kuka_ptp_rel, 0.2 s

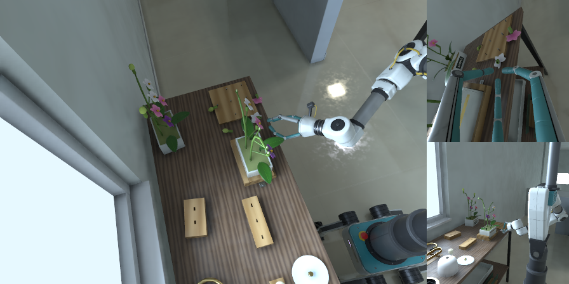R joints -27 57 -17 119 -28 -70 -89, 444 -528 47, 65 -58 -49, -49 17 -85, 23, tips 0 -18 200, 16 9 200, -16 9 200. Torso joints 402. Base. Camera 702 60 1079, 0 -48 -88, -98 19 -10

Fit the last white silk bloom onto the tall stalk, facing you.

PTP_REL {A1 0.31, A2 -0.49, A3 0.27, A4 -1.51, A5 -1.36, A6 0.71, A7 1.30}
GRIP(23.7)
